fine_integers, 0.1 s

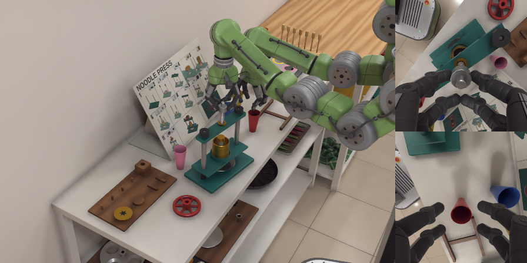R 482 -307 150, 0 0 -100, 82 -58 0, 45, tips 18 -31 146, 18 31 147, -18 31 147, -18 -31 147. L 559 -99 267, 0 0 -100, 94 35 0, 22, tips 18 19 146, 18 -20 147, -18 -7 143, -18 7 142. Base. Camera 369 1242 1216, 15 -77 -62, -98 -20 1
48236,-30700,14973,-27897,-14406,-3,4526,1789,-3052,14627,1842,3074,14678,-1842,3086,14660,-1842,-3131,14652,55938,-9912,26737,-17854,-25834,-59,2241,1834,1865,14590,1842,-1976,14652,-1842,-722,14265,-1842,654,14228,0,0,0

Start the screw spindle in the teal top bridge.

48220,-30683,14979,-27912,-14417,-5,4511,1793,-3074,14630,1842,3131,14669,-1842,3143,14650,-1842,-3054,14670,55050,-9991,26466,-23577,-20693,-24,757,1832,899,14241,1842,-592,14205,-1842,-583,14148,-1842,443,14144,-9,10,2
